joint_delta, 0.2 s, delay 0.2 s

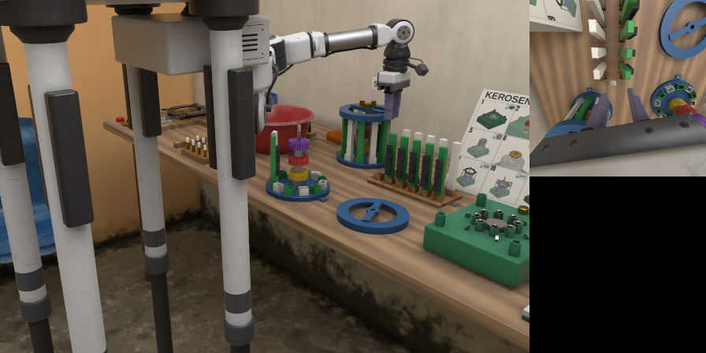R joints -47 98 84 78 82 98 45, 826 74 206, -2 -1 -100, -97 -23 2, 34. Torso joints 646. Base. Camera -345 -803 558, 59 73 -35, 78 -63 0

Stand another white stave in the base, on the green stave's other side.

R576471527411533470652500
